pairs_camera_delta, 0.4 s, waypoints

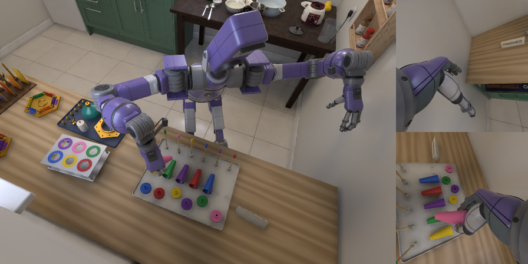R -159 118 836, -15 23 96, 37 92 -16, 33, tips 15 23 124, 24 72 125, 7 72 125, -10 43 56. L 566 -60 857, -5 56 83, -15 -82 55, 96, tips 15 12 123, 21 -106 124, 4 -106 125, -13 -107 122. Base. Camera 944, 5 -56 -83

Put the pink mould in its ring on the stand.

R: position x=-101 y=-31 z=+8 rotation rx=-4.1 ry=-4.5 rz=+16.8 grip=-15 thumb thumb_x=+2 thumb_y=+10 thumb_z=-2 index index_x=-1 index_y=-6 index_z=-1 middle middle_x=+0 middle_y=-6 middle_z=-2 ring ring_x=+0 ring_y=+0 ring_z=+0 | L: position x=+0 y=+0 z=+0 | base forward=+0 left=+0 turn_left=+0.0
